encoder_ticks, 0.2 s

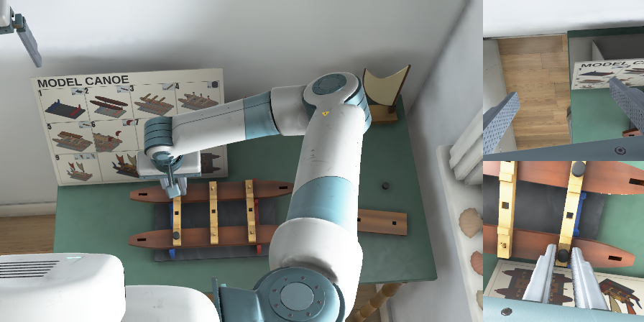R joints 67 25 -107 102 62 -69 -90, 496 -85 98, 0 0 -100, 9 100 0, 22. L joints 74 30 -67 78 73 -101 44, 711 218 359, 0 0 -100, 0 -100 0, 128. Torso joints 901. Base. Camera -23 -158 1362, 41 -6 -91, -15 -99 0
2812,2333,826,3206,2757,1261,1028,22,2894,2387,1283,2940,2882,896,2551,128,901,0,0,2048

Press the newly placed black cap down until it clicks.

2821,2335,823,3215,2762,1259,1032,22,2893,2387,1283,2940,2882,896,2550,128,902,0,0,2048
